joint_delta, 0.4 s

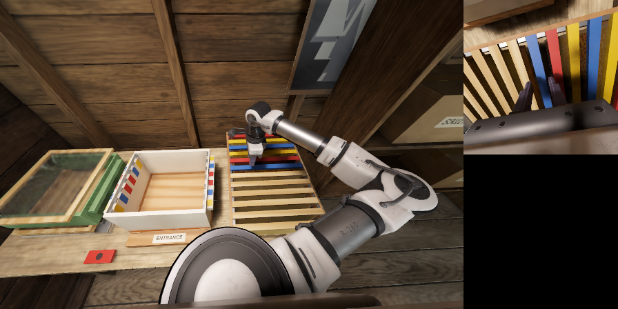R joints 74 92 -87 119 -87 91 -45, 654 -108 226, 0 0 -100, 100 0 0, 32. Torso joints 683. Base. Camera 248 -4 732, 65 -4 -76, -5 -100 0

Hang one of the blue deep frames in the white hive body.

R562477471460464489397500 B500500500
